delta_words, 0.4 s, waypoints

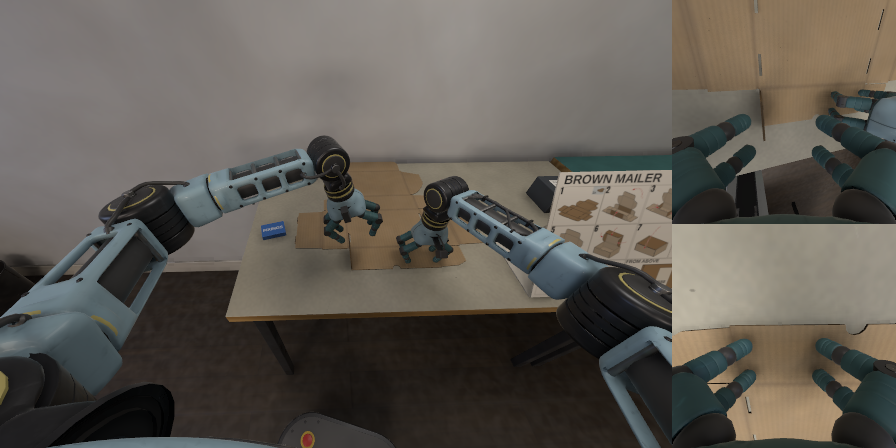R 234 546 401, 0 100 0, -100 0 -4, 60, tips 19 -38 120, 19 38 120, -19 38 120, -19 -38 120. L 52 446 400, 30 95 2, 95 -31 3, 61, tips 19 38 120, 19 -39 120, -19 -38 121, -19 38 120. Base. Camera 553, 0 72 69, 100 0 0

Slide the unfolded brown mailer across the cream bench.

R down 8 near 1 tipaway 0 open 1t500502501i500502500m500500501r500498501 L left 12 up 7 away 1 tipnear 1 tipleft 3 close 1t500500501i500501500m500500500r500500500 B500500500
